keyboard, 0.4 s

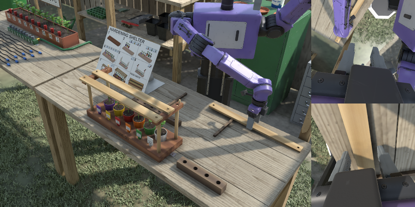R 468 979 1197, -2 100 3, -67 1 -74, 58. L 426 446 1329, 0 100 0, 29 0 96, 36. Base. Camera 1008, 0 58 81, 100 1 0

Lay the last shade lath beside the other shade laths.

R> f2
